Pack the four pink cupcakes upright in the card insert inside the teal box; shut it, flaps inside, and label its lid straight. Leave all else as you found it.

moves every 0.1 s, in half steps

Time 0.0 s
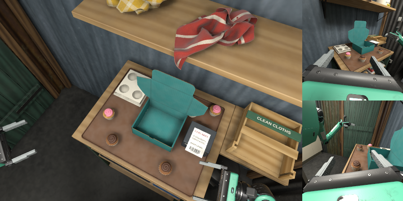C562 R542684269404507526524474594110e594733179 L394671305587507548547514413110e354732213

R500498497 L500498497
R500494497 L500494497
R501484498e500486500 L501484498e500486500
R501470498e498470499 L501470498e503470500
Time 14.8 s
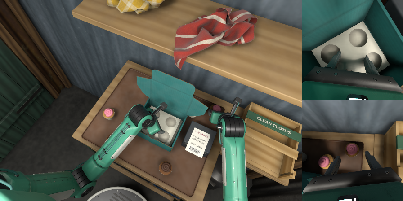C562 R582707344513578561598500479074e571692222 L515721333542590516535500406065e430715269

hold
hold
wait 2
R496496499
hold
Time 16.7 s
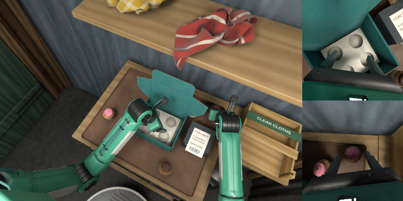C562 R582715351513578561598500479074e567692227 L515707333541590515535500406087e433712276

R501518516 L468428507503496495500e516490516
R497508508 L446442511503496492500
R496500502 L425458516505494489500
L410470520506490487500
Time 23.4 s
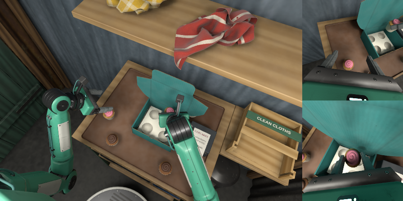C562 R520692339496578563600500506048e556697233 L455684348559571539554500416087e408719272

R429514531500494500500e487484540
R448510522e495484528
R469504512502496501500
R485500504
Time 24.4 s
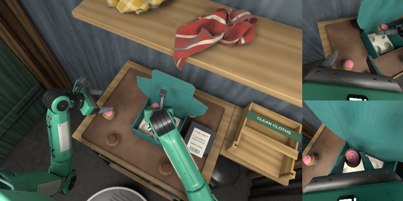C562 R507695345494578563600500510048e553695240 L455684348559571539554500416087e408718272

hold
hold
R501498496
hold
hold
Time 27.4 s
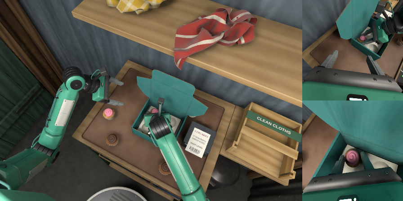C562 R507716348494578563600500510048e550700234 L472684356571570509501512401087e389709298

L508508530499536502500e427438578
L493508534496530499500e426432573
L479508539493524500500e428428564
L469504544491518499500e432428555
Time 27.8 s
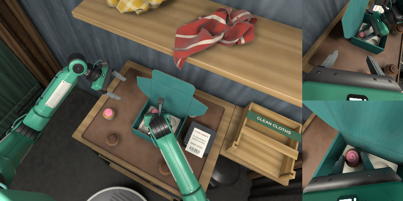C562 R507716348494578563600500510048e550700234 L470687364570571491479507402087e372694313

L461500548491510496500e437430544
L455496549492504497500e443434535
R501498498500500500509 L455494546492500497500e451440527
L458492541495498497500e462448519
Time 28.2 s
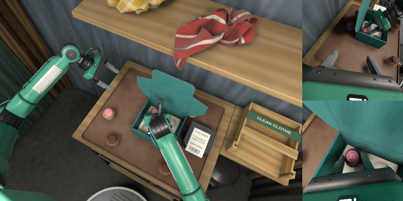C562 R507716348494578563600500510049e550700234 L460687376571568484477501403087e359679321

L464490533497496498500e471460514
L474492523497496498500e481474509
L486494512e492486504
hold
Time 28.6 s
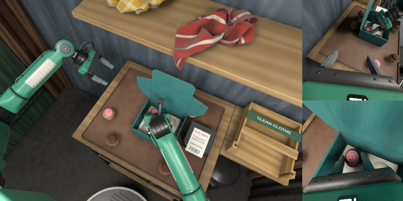C562 R507716348494578563600500510049e550700234 L455686381573567484479500402087e354673323

hold
hold
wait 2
L503496495
hold
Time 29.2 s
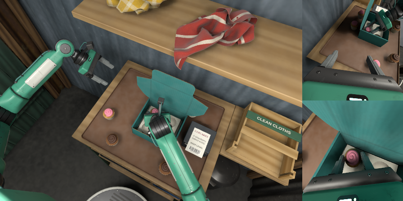C562 R507716348494578563600500510049e550700234 L455686380573567484479500402087e354673323

hold
R500498497500500500514 L500498497500500500487
hold
hold
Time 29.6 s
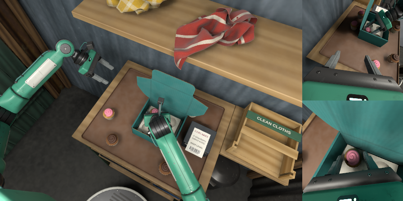C562 R507717348494578562600500510063e550700234 L455686380573567484479500402074e354673323

hold
hold
R501492498 L510500497
R500480497 L520504499
R501460496 L539510503500502500500
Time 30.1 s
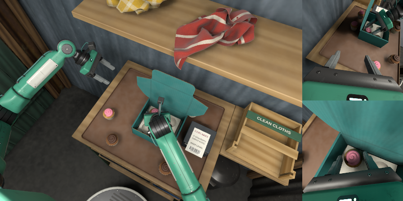C562 R507715348494578563600500510063e550699235 L458687380573567484479500402074e356673324

R502442497 L561518507501504498500
R506430492500496500500e507484522 L581526506500506497500
R509426484500492500500e517480517 L592530509498506499500
R520438468498484499500e536478501 L595532508500510497500
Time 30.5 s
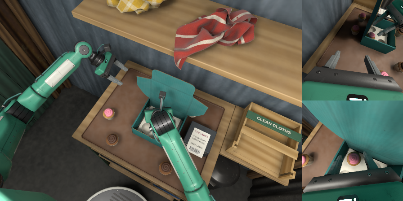C562 R508701347492578562599500513063e553696238 L474692383573566480475499403074e371677328

R537456448498474496500 L596534507500514497500
R549474432496464495500 L595534504500516497500
R558484421493458495500 L595534501499520494500
R566488421493458495500 L589536495499522494500
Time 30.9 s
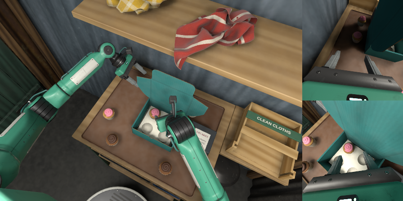C562 R518694333480580556593497537063e568691229 L495701384571563470462499408074e393678333

R569490427496462495500 L586536483499522494500
R577490440497470498500e557474437 L574532469499520494500
R587490454497478498500e547474445 L558528456499518494500
R592490464498484499500 L542520459500514497500
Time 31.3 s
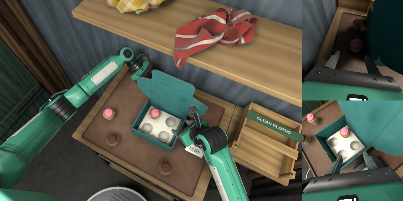C562 R535692320469582548581496558063e581685215 L512708378568560458447500415074e411678333

R595490474498488499500 L526512467500510497500
R592494492497484498500 L512504479
R587496513498478496500
R579500534496472495500 L498498499500500500500
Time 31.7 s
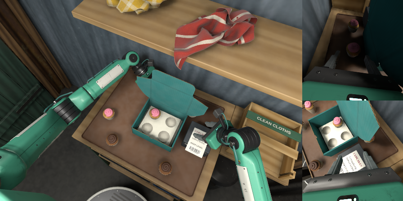C562 R556691318464583543573496568063e589677209 L516710374567559454444500417074e414679332

R571504553496466495500
R552512564496462495500
R533520568495458494500
R506530568496456492500
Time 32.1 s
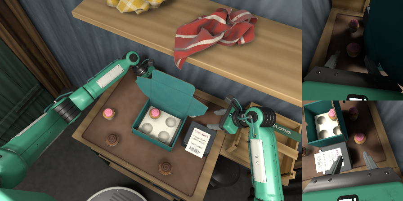C562 R568694332456586528550498587063e588670226 L516710374567559454443500418074e414679332

R480538569496454492500
R465544566496456492500
R462544561496460492500
R468534546497470493500
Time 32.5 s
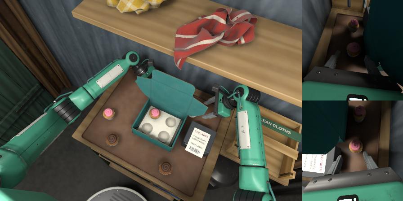C562 R563703347454588509518500598063e577663249 L516710374567559454444500417074e414679332

R478520528499480494500
R489510512500488497500
hold
hold
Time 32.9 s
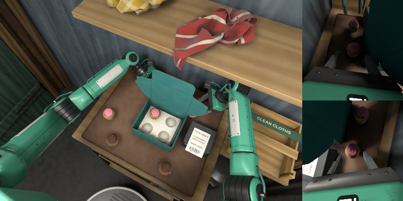C562 R560707351454589503508500600063e572660256 L516710374567559454443500418074e414679332

hold
hold
R497498498
R496498499 L498498499
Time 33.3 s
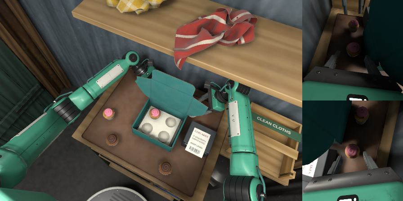C562 R559707351455589503508500600063e572660256 L516710374567559454444500417074e414679332

hold
hold
L498498496
L500500493
R498498496 L504502491
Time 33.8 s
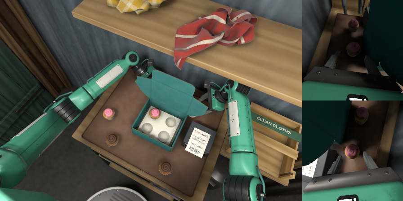C562 R559707351455589503508500600063e571660256 L516710374567559454443500417074e413679331

L510506485
L517510480
L522518476
R500498497 L526522474
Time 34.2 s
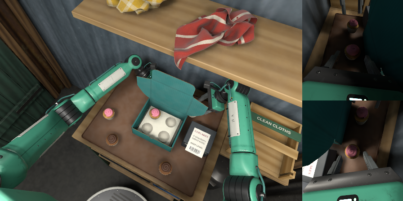C562 R559707351455589503508500600063e571660256 L519713370567559454443500418074e415681330

L523522477
L521518481
L515512486
L509506491
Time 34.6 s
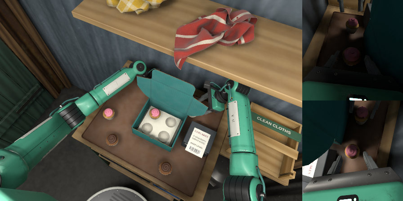C562 R559707351455589503508500600063e571660256 L524718366567559454443500418074e418683328

L503502495
hold
hold
hold
L498496499500500500478
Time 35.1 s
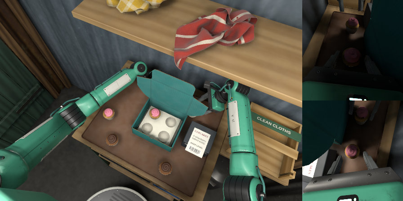C562 R559707351455589503508500600063e571660256 L525718366567559454443500418074e419683327

hold
L500498497
hold
hold
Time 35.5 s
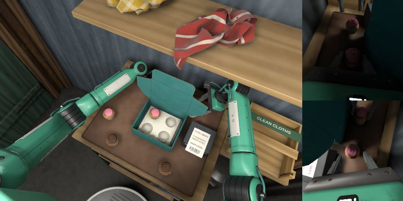C562 R559707351455589503508500600063e571660256 L525718366567559454443500417053e419683328

hold
L500490497
L497478500
L494464513500496500500
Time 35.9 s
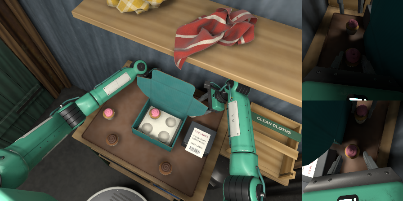C562 R559707351455589503508500600063e571660256 L525716366567559454443500418052e419682328

L486456527500492500500
L475458549502484501500e485476521
L467460570502478501500e480472525
L461464583499474502500
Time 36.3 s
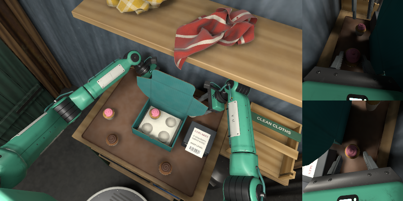C562 R559707351455589503508500600063e571660256 L519707379572560464455500411052e414678332

L456468589499472502500
L455468584502470501500
L450468567502472501500
L440470536500474503500
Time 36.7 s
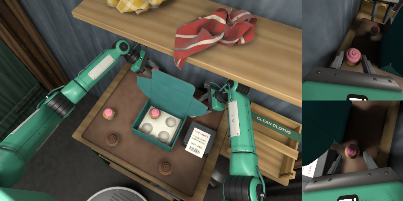C562 R559707351455589503508500600063e572660256 L509700396577561480476499403052e408674335

L432470506500476503500
L424468476500478500500
L419468455500480500500
L416470445502480501500e390516468
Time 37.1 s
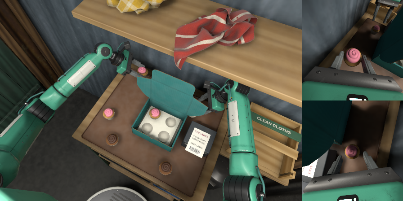C562 R559707351455589503508500600063e572660256 L492694391578562494493499400052e387680331

L419470445502480501500e393504468
L423470443500482500500
L433472443500484500500
L456478434499488502500
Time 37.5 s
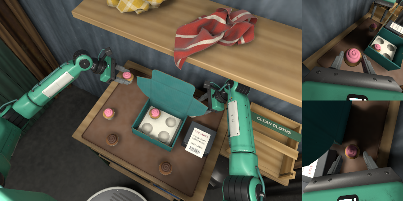C562 R559707351455589503508500600063e571660256 L476688378578562505507500400052e363680323

L482482426499490502500
L512488418500494500500
L537492411500498500500
L551496411500498500500
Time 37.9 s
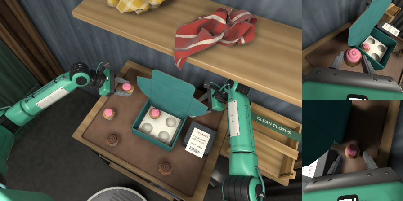C562 R559707351455589503508500600063e571660256 L479686360578563508511500401052e356681318

L556498417500496500500
L563504432500492500500e574564479
L567508447500488500500e620604445
L573514459499484502500e654616418
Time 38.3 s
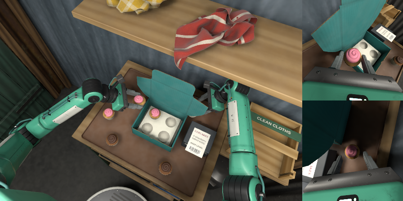C562 R559707351455589503508500600063e571660256 L493687347577563514518500402052e372696311

L582516467499478502500e665598409
L587518471499476502500e665572406
L592520470500476503500e658550401
L590522470500478503500e643528403
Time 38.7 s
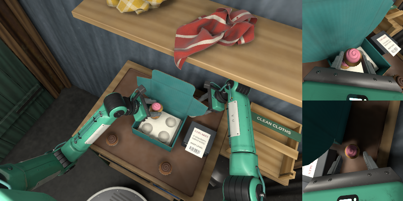C562 R559707351455589503508500600063e571660256 L513691340572564527535499406052e407713290

L583520473500478503500e624514409
L564514479500482503500e597502422
L543510484502488501500e572498436
L521506491e545496458
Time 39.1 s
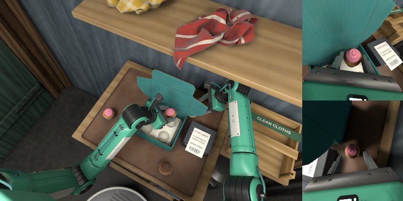C562 R559707351454589504508500600063e571660256 L526694336568564535546500411052e429714272

L508502496500498500500
hold
hold
hold
R494504498501500498511 L500504500
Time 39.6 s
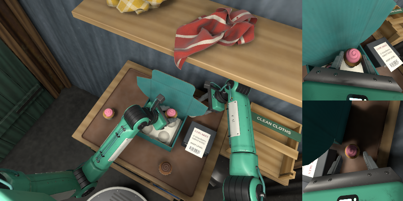C562 R559707351455589504508500600063e571660256 L526694337568564535546500411052e431714270

R491512499 L504512501
R487524498 L507524500
R482532497 L507538500
R480538498e479522505 L504550501e483508493
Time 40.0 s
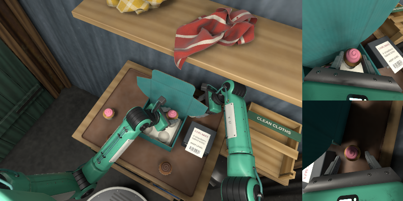C562 R557712351455589504508500600074e570663256 L528700337568564535546500411052e430715268

R480536498 L502558501
R484526498 L500556500e491506474
R490516497 L498548499
L497536498
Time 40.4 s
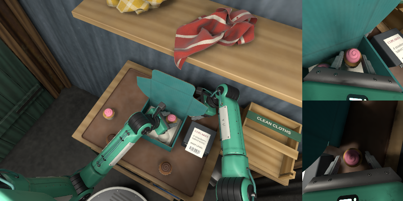C562 R554719351455589504508500600074e568666256 L529712337568564535546500411052e427716263

L497526498
L498516499
L498508499
hold
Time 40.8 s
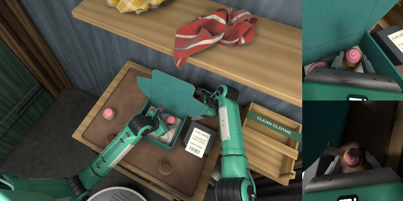C562 R554719351455589504508500600074e568666256 L529716337568564536546500411052e426717262

hold
R498498499500500500478 L498506499500500503510
hold
hold
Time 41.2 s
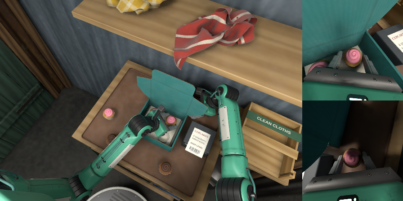C562 R554719351455589504508500600055e567666256 L529716337568564536546500411062e426717262

hold
hold
hold
R498490499 L497496500
R501478498500502500500 L497482500
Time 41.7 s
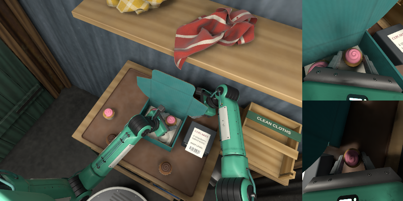C562 R554718351455589504508500600052e568666256 L529716337568564536546500411062e426717262

R513460499500504500500 L498456499e509494526
R528448498500508500500 L497434498e508492537
R552444500500512500500 L490426500e515490535
R573444501500516500500 L479428502500498500500e516490529
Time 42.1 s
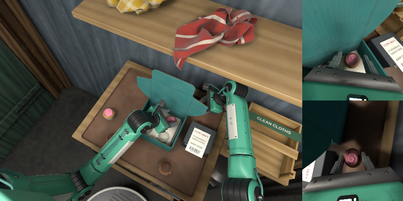C562 R561709351455589506514500599052e572662255 L528704337568564536546501411062e428716267

R585444501500520500500 L458442504499498502500e509496511
R590446500500522500500 L437456509499498502500e502500497
R589448499500522500500 L417472510499498502500e491504489
R581448496500524500500 L403480512498496503500e484506484
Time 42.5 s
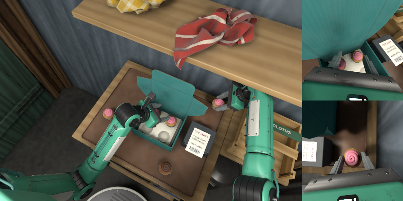C562 R581697352456589513530500596052e577653255 L515694339566566536548501412062e428716267

R552454485500530500500 L398484516498496503500e477508494
R521464471501536498500 L400486517e483506493
R484476454500540500500 L404486518499498502500e494504491
R455480443502544501500 L408484518e487502505
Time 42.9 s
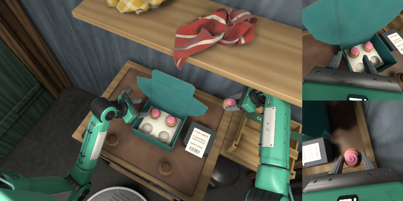C562 R587689346462589524554500584052e585656243 L494691343564567537550500413062e424717264

R436484435500548500500 L406484522499498502500e469504522
R427484431499552502500 L403484527e461504531
R423486428500552503500 L401482528e457502533
R424486427500552503500 L403482527e457500533
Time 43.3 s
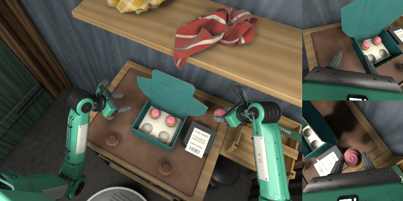C562 R573686331474589537582499558052e591667223 L473687349564568537550500414062e416718269

R423488428499552502500 L403480527e458498534
R424490431499552502500e493532461 L403482527500498500500e445498539
R422498447499550502500 L401482528499498502500e435496542
R417508465499548502500 L401482528498496503500e442492540
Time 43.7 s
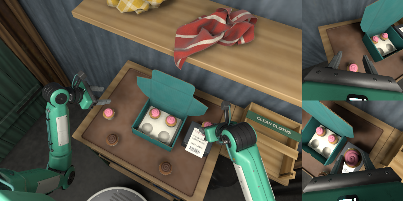C562 R557684317491589545598500521052e590674213 L451683355563568537551500414062e404718277

R410520485499546502500 L403482529
R407528500500546500500 L406484529500496503500
R402530507500548500500e453524567 L411484528499496504500e431486532
R401528508499548502500e466496576 L419484524e404480528
